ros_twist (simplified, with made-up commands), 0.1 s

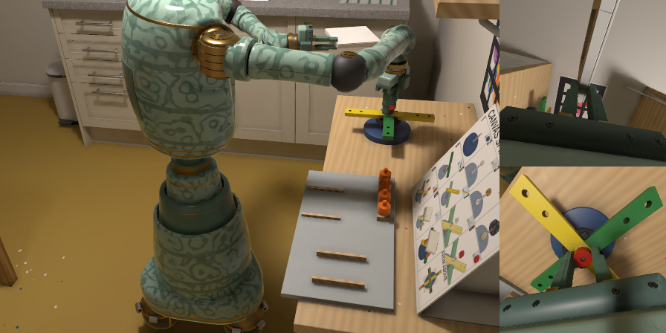R 570 -247 87, 0 1 -100, 85 52 0, 29. L 539 73 175, 94 -35 -3, 3 0 100, 15. Base. Camera -226 -1453 870, 23 79 -57, 95 -31 -5

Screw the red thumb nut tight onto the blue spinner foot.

right_twist: {linear: {x: -0.002, y: -0.007, z: -0.001}, angular: {x: 0.00, y: 0.00, z: -0.19}}
right_gripper: {position: 0.018}
left_twist: {linear: {x: 0.000, y: 0.000, z: 0.000}, angular: {x: 0.00, y: 0.00, z: 0.00}}
left_gripper: {position: 0.007}
cmd_vel: {linear: {x: 0.000, y: 0.000}, angular: {z: 0.00}}
